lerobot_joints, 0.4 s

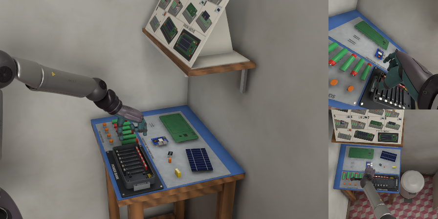R joints -5 19 8 99 -42 34 61, 594 60 62, 4 -2 -100, 94 -34 4, 48, tips 15 4 125, 15 90 126, 6 44 74, -10 40 66, -22 39 59. Torso joints 485. Base. Camera -9 -928 771, 53 71 -47, 80 -60 0
{"j1.pos": -5.4, "j2.pos": 18.9, "j3.pos": 7.9, "j4.pos": 99.2, "j5.pos": -42.2, "j6.pos": 34.3, "j7.pos": 61.4, "grip.pos": 50, "thumb_x.pos": 15.5, "thumb_y.pos": 3.6, "thumb_z.pos": 124.8, "index_x.pos": 15.3, "index_y.pos": 90.1, "index_z.pos": 125.6, "middle_x.pos": 6.0, "middle_y.pos": 43.8, "middle_z.pos": 73.9, "ring_x.pos": -9.7, "ring_y.pos": 40.1, "ring_z.pos": 65.6, "little_x.pos": -21.6, "little_y.pos": 38.9, "little_z.pos": 59.2, "t1.pos": 485.3, "forward.pos": 0.0, "left.pos": 0.0, "turn_left.pos": 0.0}

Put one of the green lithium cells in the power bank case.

{"j1.pos": -12.9, "j2.pos": 25.6, "j3.pos": 9.8, "j4.pos": 90.2, "j5.pos": -40.2, "j6.pos": 34.9, "j7.pos": 69.4, "grip.pos": 52, "thumb_x.pos": 15.4, "thumb_y.pos": 2.1, "thumb_z.pos": 124.9, "index_x.pos": 15.3, "index_y.pos": 90.6, "index_z.pos": 125.8, "middle_x.pos": 6.0, "middle_y.pos": 43.3, "middle_z.pos": 74.2, "ring_x.pos": -9.8, "ring_y.pos": 39.8, "ring_z.pos": 65.3, "little_x.pos": -21.5, "little_y.pos": 38.5, "little_z.pos": 59.3, "t1.pos": 485.3, "forward.pos": 0.0, "left.pos": 0.0, "turn_left.pos": 0.0}
